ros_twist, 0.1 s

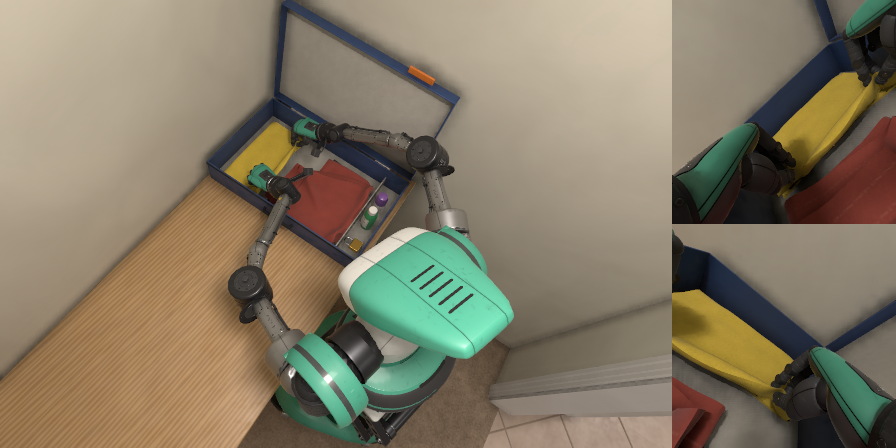R 716 -296 53, 25 7 -97, 93 25 26, 0, tips 16 37 124, 27 50 125, 3 48 124, -10 43 56, -22 42 51. L 660 -97 51, 26 0 -96, -96 -1 -26, 0, tips 15 -36 125, 24 -49 125, 3 -48 124, -10 -43 56, -22 -42 51. Base. Camera 58 330 1265, 24 -38 -89, -66 -74 14

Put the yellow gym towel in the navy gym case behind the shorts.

right_twist: {linear: {x: -0.004, y: -0.001, z: -0.019}, angular: {x: 0.02, y: 0.14, z: 0.00}}
right_gripper: {position: 0.000}
right_thumb: {thumb_x: 0.000, thumb_y: 0.000, thumb_z: 0.000}
right_index: {index_x: 0.000, index_y: 0.000, index_z: 0.000}
right_middle: {middle_x: 0.000, middle_y: 0.000, middle_z: 0.000}
right_ring: {ring_x: 0.000, ring_y: 0.000, ring_z: 0.000}
right_little: {little_x: 0.000, little_y: 0.000, little_z: 0.000}
left_twist: {linear: {x: -0.011, y: 0.003, z: -0.016}, angular: {x: -0.06, y: 0.13, z: 0.00}}
left_gripper: {position: 0.000}
left_thumb: {thumb_x: 0.000, thumb_y: 0.000, thumb_z: 0.000}
left_index: {index_x: 0.000, index_y: 0.000, index_z: 0.000}
left_middle: {middle_x: 0.000, middle_y: 0.000, middle_z: 0.000}
left_ring: {ring_x: 0.000, ring_y: 0.000, ring_z: 0.000}
left_little: {little_x: 0.000, little_y: 0.000, little_z: 0.000}
cmd_vel: {linear: {x: 0.000, y: 0.000}, angular: {z: 0.00}}
